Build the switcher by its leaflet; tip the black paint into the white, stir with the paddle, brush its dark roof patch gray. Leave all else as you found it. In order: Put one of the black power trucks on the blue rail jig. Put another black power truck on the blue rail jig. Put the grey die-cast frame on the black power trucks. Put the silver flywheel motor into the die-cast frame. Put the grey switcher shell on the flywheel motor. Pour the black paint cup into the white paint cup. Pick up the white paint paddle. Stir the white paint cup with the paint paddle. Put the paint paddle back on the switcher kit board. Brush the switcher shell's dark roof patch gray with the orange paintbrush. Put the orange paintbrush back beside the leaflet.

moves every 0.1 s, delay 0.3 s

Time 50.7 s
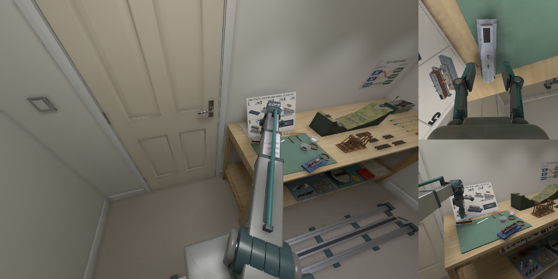C545 R596670433500600500489500401045e587615410

R500503500
R500507500500501501500
R500515500
R500521500
R500523500
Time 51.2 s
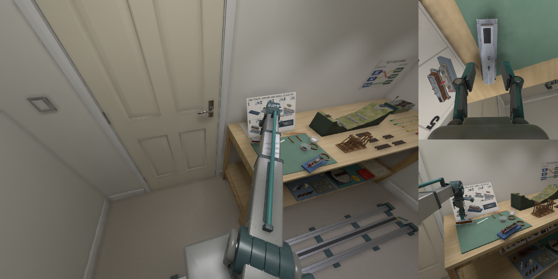C545 R596671433500600500489500401045e588616409

R499520500
R500514500
R500510500
hold
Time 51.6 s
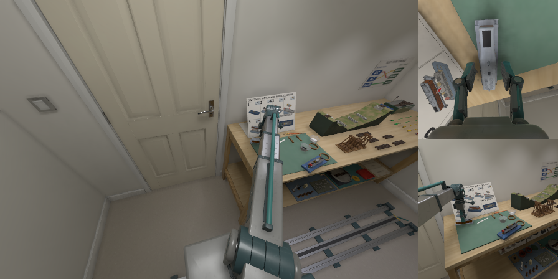C545 R596677433499600500488500401045e588622409

hold
hold
R500500500500500499460
R500500500500500500460
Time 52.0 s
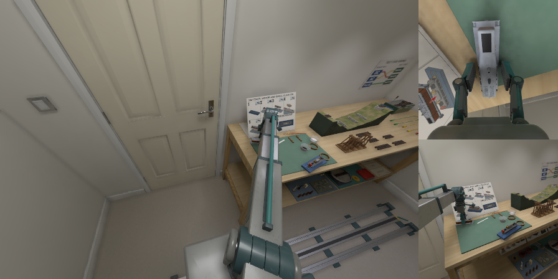C545 R596680433499600500488500401045e588624409

R500500500500500500460
hold
R500500500500500500464
hold
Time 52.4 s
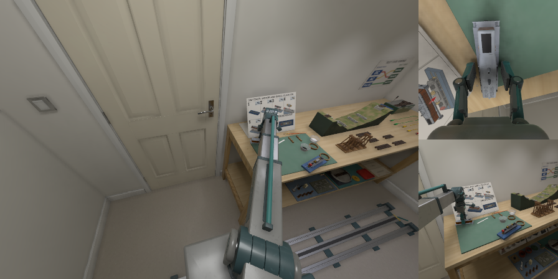C545 R596680433500600500488500401035e588624409

hold
hold
hold
hold
